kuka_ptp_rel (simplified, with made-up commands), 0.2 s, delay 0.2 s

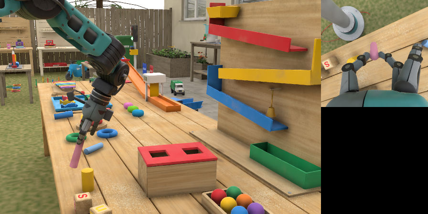R joints -20 76 61 -31 61 -24, 483 274 123, -43 11 -90, 33 94 -4, 16, tips 0 -17 121, 19 80 114, 0 14 123, -19 80 114. Camera 357 -718 446, 35 91 -23, 93 -36 0

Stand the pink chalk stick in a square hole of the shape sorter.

PTP_REL {A1 0.94, A2 -3.40, A3 1.49, A4 4.44, A5 -0.86, A6 12.45}
GRIP(1.5)
SET_index({index_x 0.0, index_y -1.6, index_z 1.0})
SET_ring({ring_x 0.0, ring_y -1.6, ring_z 1.0})
